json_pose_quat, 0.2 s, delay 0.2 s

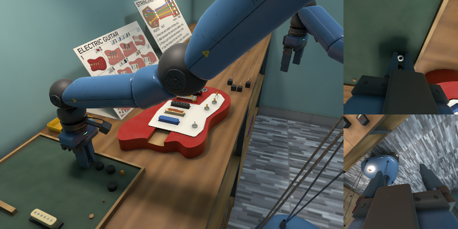R 357 -382 118, 0 0 -100, -5 -100 0, 94. L 577 449 26, 0 0 -100, 37 -93 0, 17. Base. Camera 8 630 529, 61 -57 -55, -70 -71 -4
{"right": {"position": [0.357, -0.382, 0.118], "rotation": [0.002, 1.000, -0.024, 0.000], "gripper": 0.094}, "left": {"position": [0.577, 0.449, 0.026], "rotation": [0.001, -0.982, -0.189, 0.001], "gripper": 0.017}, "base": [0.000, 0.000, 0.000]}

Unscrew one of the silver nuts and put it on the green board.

{"left": {"position": [0.577, 0.448, 0.022], "rotation": [0.000, -0.982, -0.189, -0.001], "gripper": 0.000}}
